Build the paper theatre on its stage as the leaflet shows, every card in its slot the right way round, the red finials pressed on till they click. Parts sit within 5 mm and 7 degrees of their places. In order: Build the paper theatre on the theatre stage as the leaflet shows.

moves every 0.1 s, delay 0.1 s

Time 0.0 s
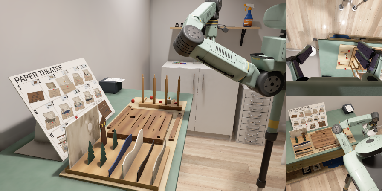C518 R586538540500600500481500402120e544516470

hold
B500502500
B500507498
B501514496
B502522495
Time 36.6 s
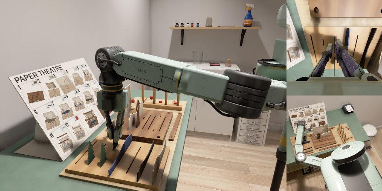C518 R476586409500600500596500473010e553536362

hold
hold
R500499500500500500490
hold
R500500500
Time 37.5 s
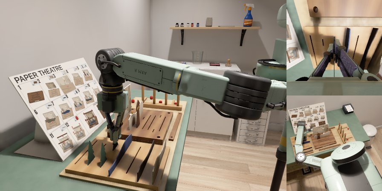C518 R476586409500600500596500473002e553536362

R500491500
R500482501
R500474505
R501470512
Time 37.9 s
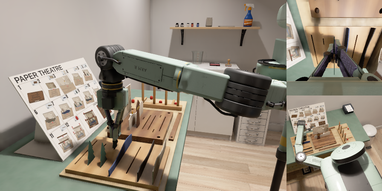C518 R476581409500600500596500473002e552533363

R503474527
R506481540
R510484550
R514484552
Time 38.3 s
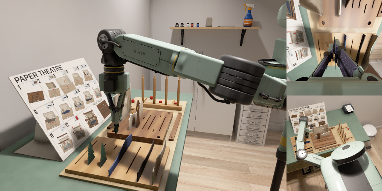C518 R478571421500600500596500473002e548527370

R519484552
R522485551
R525487549
R527492548
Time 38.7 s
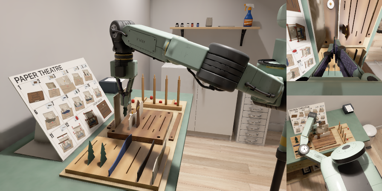C518 R485565443500600499596500473002e544522378

R529504544
R530517539
R524528528
R516533516
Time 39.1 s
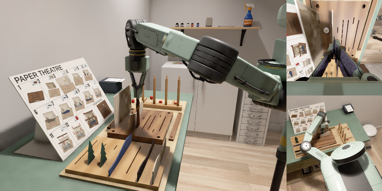C518 R497568461499600499596500473002e540522383

R508529507
R503521503
R500510500
R500503500
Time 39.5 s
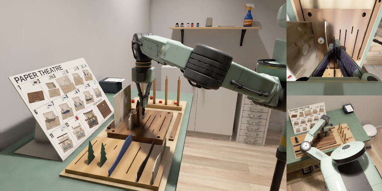C518 R500579464500600500596500473002e539526383

hold
hold
R500504500
R500508500
R500510499
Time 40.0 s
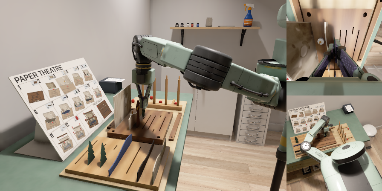C518 R500580464500600500596500473002e539526382

R500510499
R500509500
R500507500
R500504500
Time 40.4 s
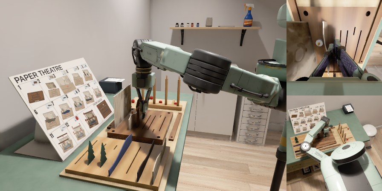C518 R500584464500600500596500473002e538528382

hold
hold
R500502500500500500514
R500502500500500500503
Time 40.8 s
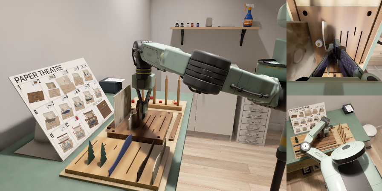C518 R500584464500600500596500473002e538528382

R500497500
R500486500
R500473500
R500462500
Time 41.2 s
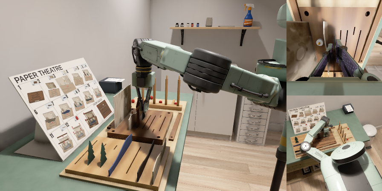C518 R500579464500600500596500473008e539526382

R501460494
R502467484
R504478470
R506488456
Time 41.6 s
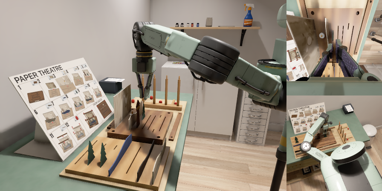C518 R501565457499600500596501473008e544520379

R507496447e529502462
R507504444e531507461
R507508444e532511462
R508511444
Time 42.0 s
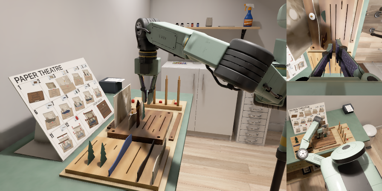C518 R504566435499600500596501473008e557523363

R508511444
R508510445
R507510444
R507510445e539504478
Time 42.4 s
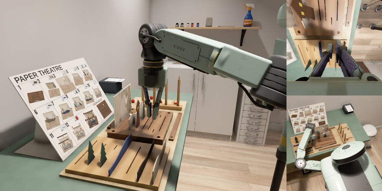C518 R508570412499600500596501473008e572530350

R507511446e540496483
R507511447499500499500e537500485
R506515459e526509488
R504525472
